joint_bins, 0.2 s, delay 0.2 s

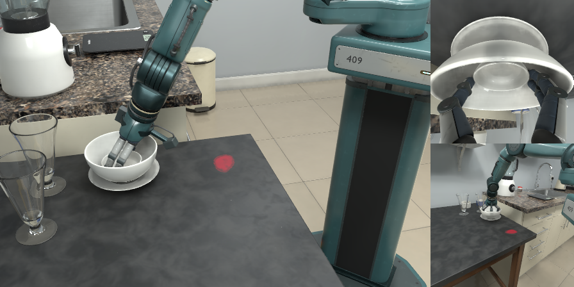R joints 59 -28 69 80 -56 21 4, 485 -408 49, 12 -41 -90, 96 28 0, 83, tips 0 -51 122, 10 46 123, -10 47 123. Torso joints 761. Camera 1064 180 565, -73 -45 -51, -53 85 0

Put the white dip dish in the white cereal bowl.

127 129 123 131 131 129 125 210 128 128 128 128 128 128 128 128 128 128
